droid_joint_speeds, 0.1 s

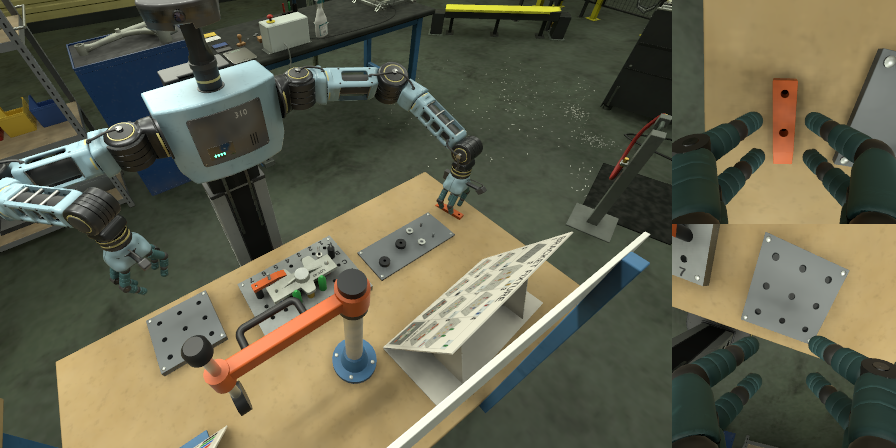R joints 78 96 -70 137 -83 94 -70, 318 -329 216, 0 0 -100, 38 -93 0, 40, tips 19 -28 131, 19 28 131, -19 28 131, -19 -28 130. L joints 83 73 -110 65 -80 66 -89, 443 566 35, -1 -1 -100, 20 -98 1, 34, tips 19 25 131, 19 -25 131, -19 -25 131, -19 25 130. Torso joints 762. Base. Camera 939 -170 862, -58 33 -74, 54 84 -5

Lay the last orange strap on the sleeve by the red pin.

[0.00, 0.00, 0.00, 0.00, 0.00, 0.00, 0.00, 0.64, 0.000, 0.000, 0.000, 0.000, 0.000, 0.000, 0.000, 0.000, 0.000, 0.000, 0.000, 0.000, 0.00, 0.00, 0.00, 0.00, 0.00, 0.00, 0.00, 0.69, 0.000, 0.000, 0.000, 0.000, 0.000, 0.000, 0.000, 0.000, 0.000, 0.000, 0.000, 0.000, 0.000, 0.000, 0.000, 0.00]
